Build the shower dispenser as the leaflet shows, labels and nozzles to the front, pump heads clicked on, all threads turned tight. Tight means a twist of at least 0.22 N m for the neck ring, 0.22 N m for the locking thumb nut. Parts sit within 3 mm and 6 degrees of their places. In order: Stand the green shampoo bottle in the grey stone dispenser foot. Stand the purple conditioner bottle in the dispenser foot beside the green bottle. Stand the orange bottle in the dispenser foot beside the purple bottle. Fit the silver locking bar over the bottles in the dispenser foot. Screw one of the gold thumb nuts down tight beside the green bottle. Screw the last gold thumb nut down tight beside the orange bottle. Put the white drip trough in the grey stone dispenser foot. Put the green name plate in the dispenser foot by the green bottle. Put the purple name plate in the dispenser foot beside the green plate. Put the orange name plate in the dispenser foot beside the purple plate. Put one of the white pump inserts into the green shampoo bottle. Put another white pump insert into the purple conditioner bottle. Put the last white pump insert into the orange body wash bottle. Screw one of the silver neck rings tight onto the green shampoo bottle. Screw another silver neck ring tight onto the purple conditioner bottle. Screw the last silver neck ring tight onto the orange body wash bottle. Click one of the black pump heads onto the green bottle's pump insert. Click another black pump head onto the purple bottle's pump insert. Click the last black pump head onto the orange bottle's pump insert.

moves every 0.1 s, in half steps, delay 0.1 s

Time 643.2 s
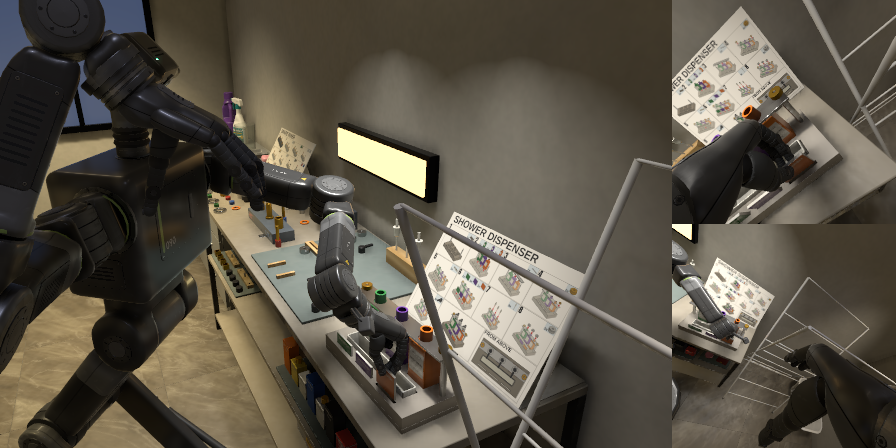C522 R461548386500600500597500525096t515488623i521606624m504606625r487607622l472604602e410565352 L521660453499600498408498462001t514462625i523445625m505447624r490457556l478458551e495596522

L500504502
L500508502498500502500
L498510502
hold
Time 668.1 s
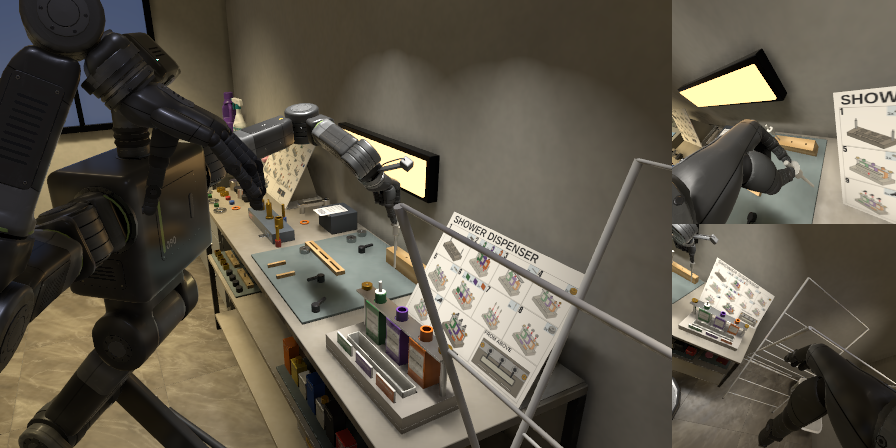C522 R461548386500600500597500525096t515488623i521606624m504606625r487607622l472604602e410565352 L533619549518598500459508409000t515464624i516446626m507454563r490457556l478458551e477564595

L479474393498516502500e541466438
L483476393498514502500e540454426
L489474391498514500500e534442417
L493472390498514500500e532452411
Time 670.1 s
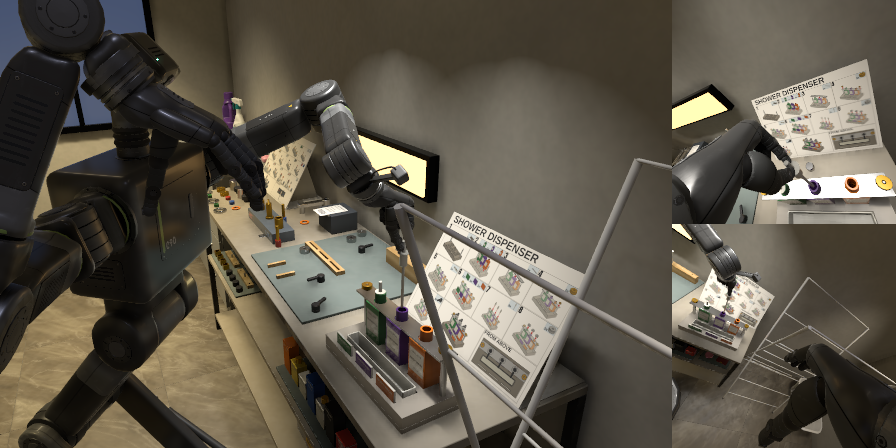C522 R461548386500600500597500525096t515488623i521606624m504606625r487607622l472604602e410565352 L532606483516598492433505426000t515463624i516446626m507454563r490457556l478458551e492546544

hold
hold
L498508504
L500518506
L500532504
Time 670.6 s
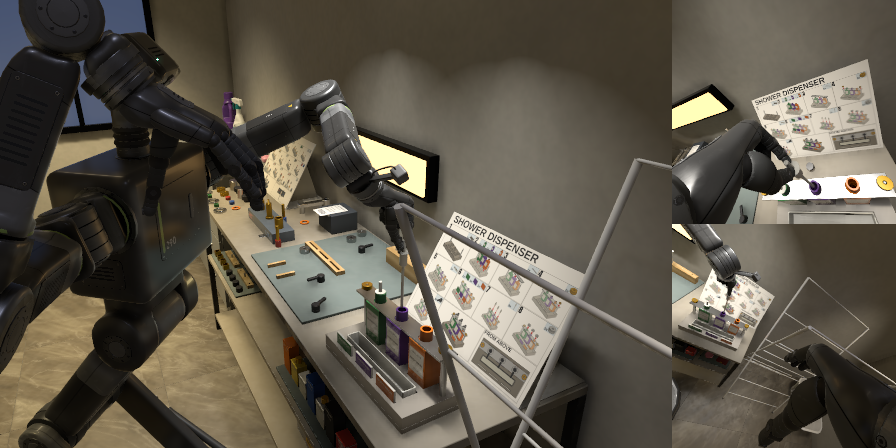C522 R461548386500600500597500525096t515488623i521606624m504606625r487607622l472604602e410565352 L531607483516598493433505426000t515463624i516446626m507454563r490457556l478458551e492547544

L500542504
L498550502
L498550502500500498500
L498548502
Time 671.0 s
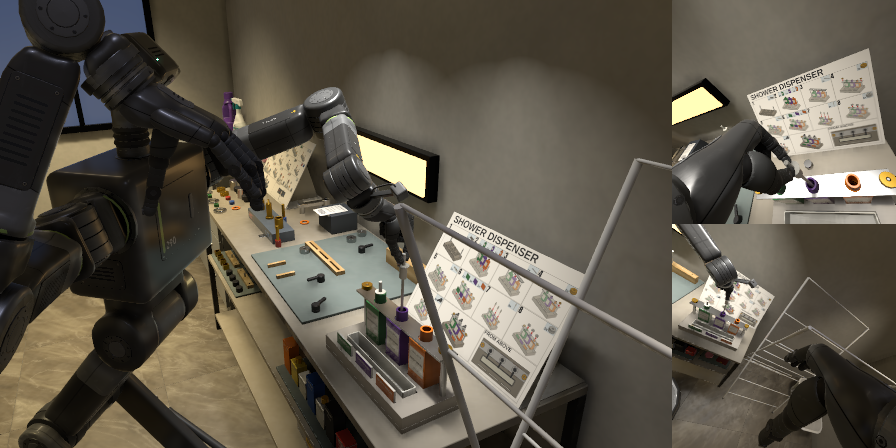C522 R461548386500600500597500525096t515488623i521606624m504606625r487607622l472604602e410565352 L532617484516598493433505426000t515463624i516446626m507454563r490457556l478458551e494552543

L498546502e506520490
L498548502e507522488
L498548502e506522490
L500550502
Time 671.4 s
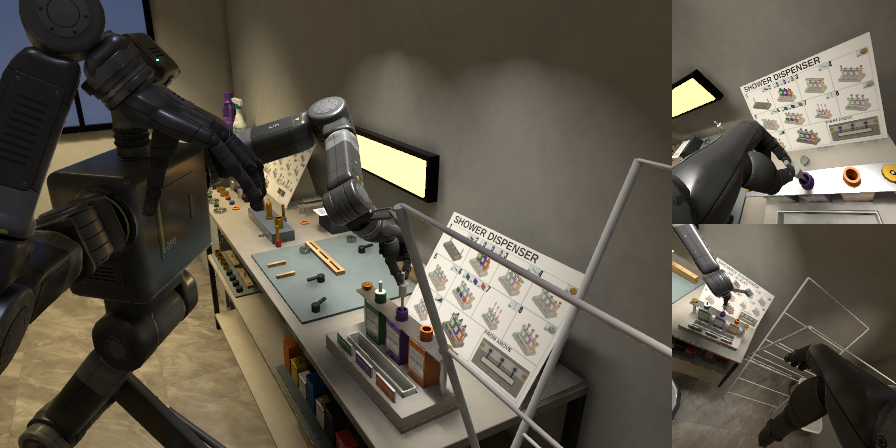C522 R461548386500600500597500525096t515488623i521606624m504606625r487607622l472604602e410565352 L531628484517598493433506426000t515463624i516446626m507454563r490457556l478458551e496557542

L500548504
L498546504
L498538502
L498522502
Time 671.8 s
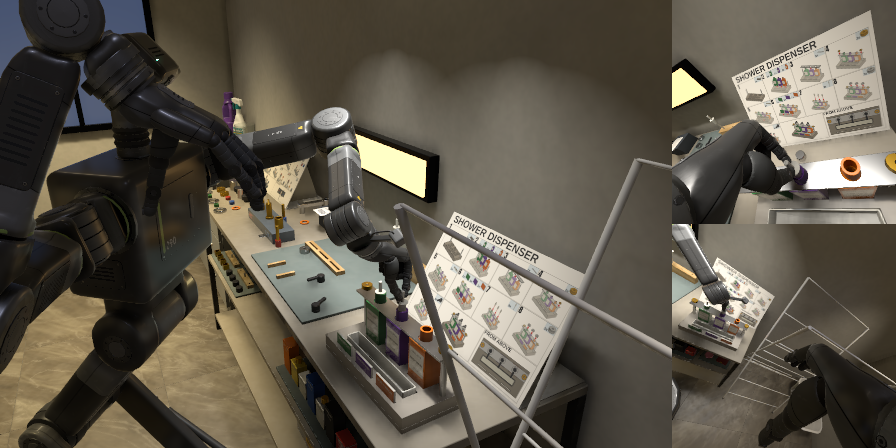C522 R461548386500600500597500525096t515488623i521606624m504606625r487607622l472604602e410565352 L532638484517598493433506426000t515463624i516446626m507454563r490457556l478458551e497563540

hold
hold
Lt502491497i501508497
L500498502t500497499i500503499
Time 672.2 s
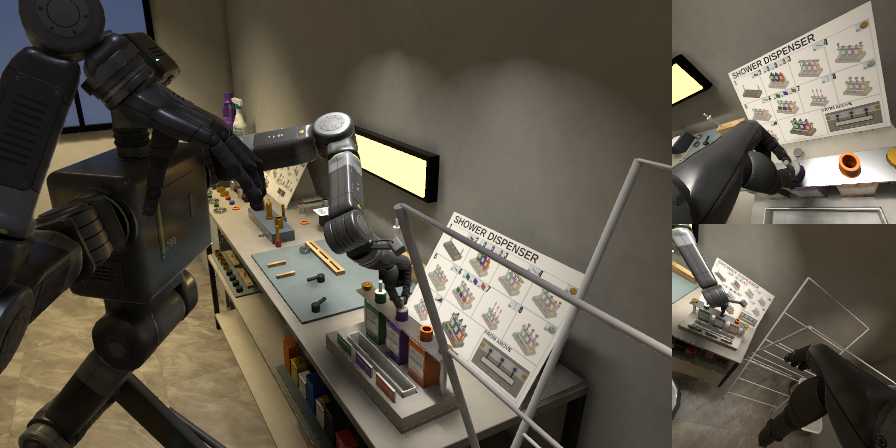C522 R461548386500600500597500525096t515488623i521606624m504606625r487607622l472604602e410565352 L531640484517598493433506426000t515463624i516446626m507454563r490457556l478458551e497564540

Lt500501500i500499500
Lt500501500i500499500
Lt500502500i500498500
Lt500502500i500498500
Lt500505500i499493500m500500502r500501501l500501501
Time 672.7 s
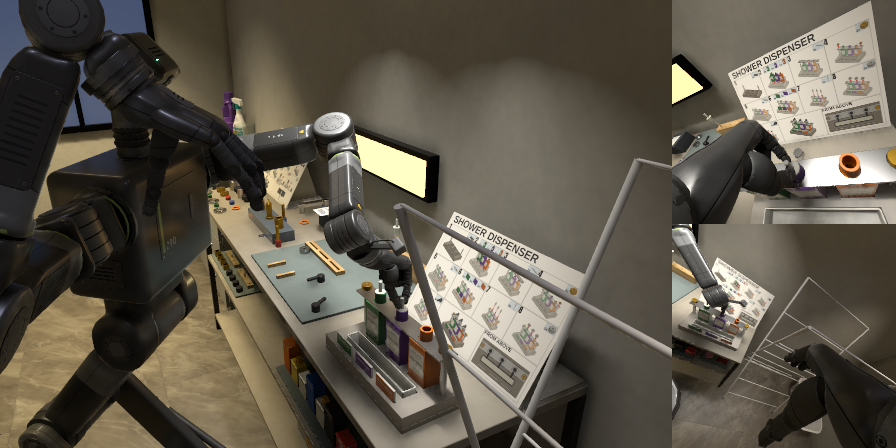C522 R461548386500600500597500525096t515488623i521606624m504606625r487607622l472604602e410565352 L532640484517598493433506426002t515466624i516443626m507454563r490457556l478458551e497564540

Lt500505500i499493500m500502506r500501502l501503503
Lm500501504r500502506l501503504
Lm500501506r500501504l501501505
Lm500499504r500501507l500500503
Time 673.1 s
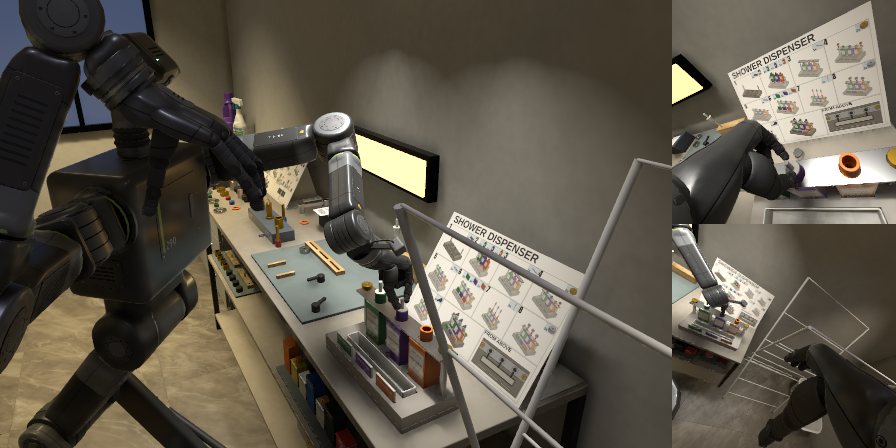C522 R461548386500600500597500525096t515488623i521606624m504606625r487607622l472604602e410565352 L532640484517598493433506426010t515471624i515436626m507456567r490459560l479461554e497564540

Ll500500502
L498494502m499500502r500501503l500500502
L498474504m499500502r500500501
L499450512500498500500l500500502
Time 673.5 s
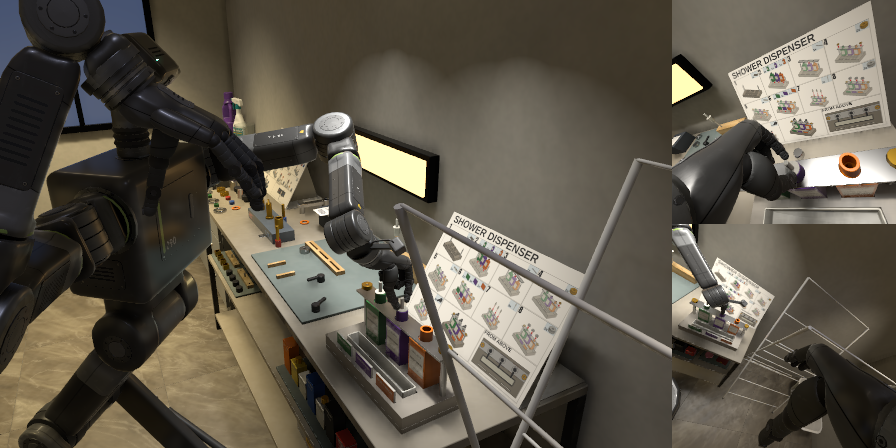C522 R461548386500600500597500525096t515488623i521606624m504606625r487607622l472604602e410565352 L531639484517598493433506426010t515471624i515436626m506456572r490460565l478461558e497563541

L502444540500496500500m500500502e490462534
L505456572500492500500l501500501
L508478596500488500500m500501501
L507498608502488502500t500499500
